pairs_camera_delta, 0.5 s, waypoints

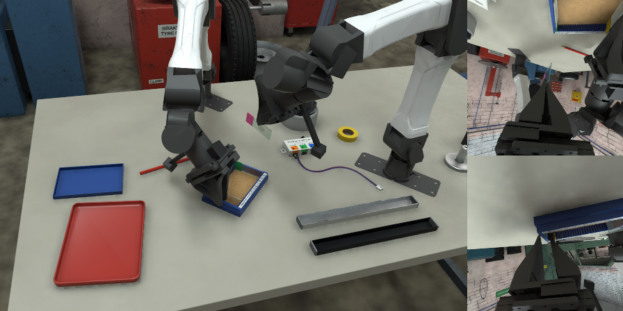R -30 93 905, 59 78 21, 48 -54 69, 17. L 59 -72 899, -58 8 81, -73 38 -56, 0. Camera 664, 5 -78 -62

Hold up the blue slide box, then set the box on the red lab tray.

R: position x=+0 y=+4 z=+1 rotation rx=-0.4 ry=+0.0 rz=+0.0 grip=-6 | L: position x=+0 y=+0 z=+0
